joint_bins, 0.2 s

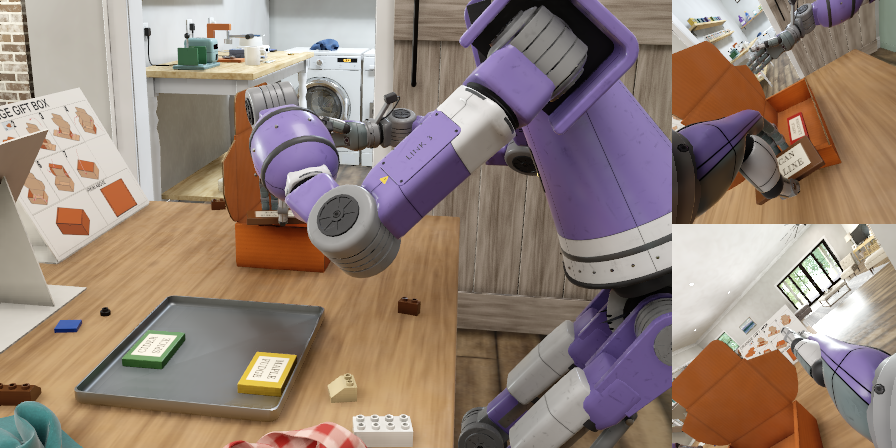R joints 10 41 25 100 117 -44 8, 476 -344 952, 38 90 -20, 93 -37 6, 29, tips 56 104 74, 27 143 96, 4 153 102, -18 145 97. L joints 68 22 -44 109 59 -83 -15, 454 -26 895, 0 -2 -100, -28 96 -2, 45, tips 15 -15 124, 21 -75 125, 4 -75 125, -13 -75 121. Torso joints 416. Base. Camera 129 1193 1248, 18 -94 -29, -98 -19 1

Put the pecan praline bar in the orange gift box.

128 128 128 128 128 128 128 78 128 128 128 128 128 128 128 128 128 128 128 128 138 105 116 105 126 131 119 80 128 128 128 128 128 128 128 128 128 128 128 128 128 128 128 128
